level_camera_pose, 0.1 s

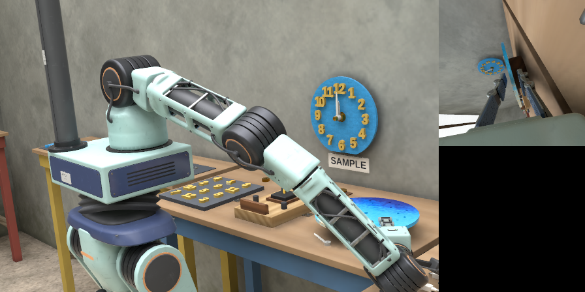R 323 485 1209, 17 8 98, -2 100 -8, 30. Base. Camera 535, -2 21 98, 100 8 0
R581621552517508598498600492030 B500500500

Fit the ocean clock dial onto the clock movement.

R581621553517509598498600492030
